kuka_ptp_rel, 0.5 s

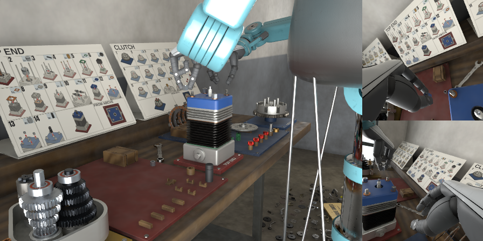R joints 50 4 -28 36 79 -71 -53, 515 -29 211, -32 39 -86, 52 84 19, 21, tips 15 29 125, 21 65 125, 4 65 125. L joints 23 20 -44 111 -9 -115 88, 407 195 225, 0 0 -100, -61 -79 0, 1, tips 15 -36 125, 16 -58 126, 7 -45 62. Torso joints 512. Base. Camera -312 704 340, 80 -55 -23, -57 -82 -1

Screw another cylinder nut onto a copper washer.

R: GRIP(20.7)
L: PTP_REL {A1 3.88, A2 -6.21, A3 -1.96, A4 -8.24, A5 -1.68, A6 1.29, A7 0.14}
L: GRIP(0.0)
